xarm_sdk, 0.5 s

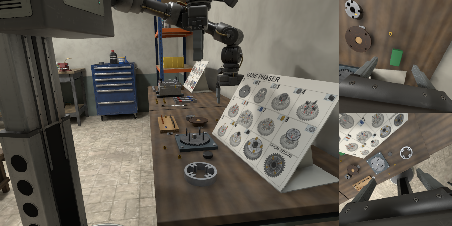R 456 10 339, 0 0 -100, 0 -100 0, 110. L 579 401 121, 0 0 -100, 96 27 0, 93. Base. Camera 493 -627 352, -19 94 -27, 98 19 -3
right.set_servo_cartesian([456.4, 10.2, 339.0, 180.0, 0.0, 0.0])
right.set_gripper_position(850)
left.set_servo_cartesian([578.9, 401.2, 120.8, -179.9, 0.0, 105.9])
left.set_gripper_position(719)
base.move(0.0, 0.0, 0.0)

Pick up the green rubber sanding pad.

right.set_servo_cartesian([456.7, 10.1, 338.8, 180.0, 0.0, 0.0])
left.set_servo_cartesian([586.6, 383.4, 66.4, -180.2, 0.0, 106.1])
left.set_gripper_position(480)
